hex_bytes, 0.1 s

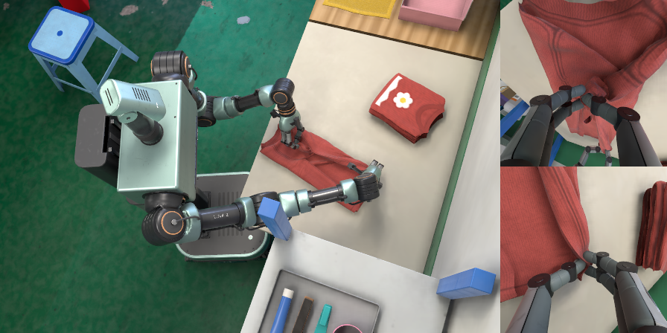R 160 1657 479, 17 87 46, 56 -46 68, 0, tips 0 -6 142, 12 7 145, -12 7 145. L -104 1648 596, 10 87 -47, 63 31 71, 0, tips 0 6 142, 12 -5 144, -12 -5 144. Base. Camera 1695, -15 94 30, 99 16 0

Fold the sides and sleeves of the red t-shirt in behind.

80180F808800800800FFF8008008008008008008008008007FA8047FD800800800FFF800800800800800800800800800800800800
